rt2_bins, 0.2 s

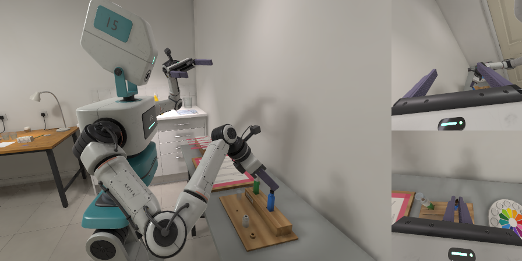R 587 -169 998, 66 9 -74, 14 -99 0, 11. L 344 116 1392, 59 -80 -7, -77 -54 -35, 128. Base. Camera 343 -720 1374, -2 95 -30, 100 1 -4

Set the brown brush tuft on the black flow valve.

0 128 128 123 128 128 128 239 128 128 128 128 128 128 0 128 128 128
